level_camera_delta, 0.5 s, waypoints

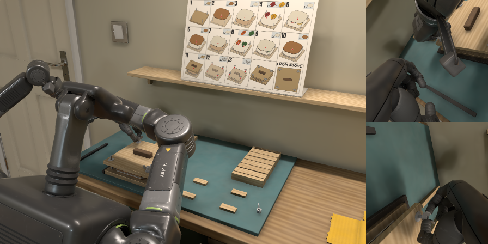R -153 506 1051, 53 85 -5, 9 0 100, 2, tips 17 34 106, 19 58 108, 6 44 67, -10 42 60, -21 40 54. L -353 447 1042, 0 100 0, -90 0 -43, 16, tips 17 -25 107, 17 -68 108, 6 -44 74, -10 -40 66, -21 -39 59. Base. Camera 578, 0 39 92, 100 1 0

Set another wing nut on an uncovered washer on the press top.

R500506500500500500502t500499500i500501500m500500499r500500499l500500500 L500500500t500500500i500501500m500500499r500500500l500500499 B500500500
